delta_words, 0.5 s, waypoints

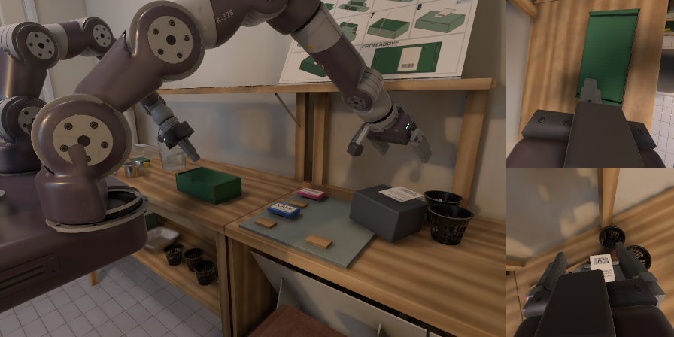R 355 155 671, 63 67 40, 52 1 -85, 94. L -205 224 965, 58 80 -13, -64 35 -68, 0. Base. Camera 1134, -1 27 96, 100 3 0

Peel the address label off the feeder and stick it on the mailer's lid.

R left 28 down 26 near 14 tipnear 3 ccw 2 tipleft 10 L right 0 tipaway 0 open 1 B500500500
